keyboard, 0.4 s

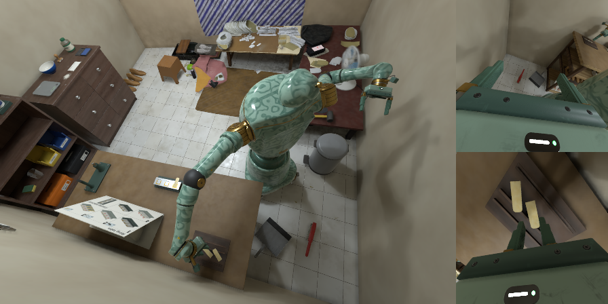R -278 1091 41, 25 97 0, -71 18 -68, 29. L 625 920 677, -25 44 -86, -97 -14 21, 110. Base. Camera 1141, -13 87 47, 99 14 0

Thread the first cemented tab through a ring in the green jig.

R> f3
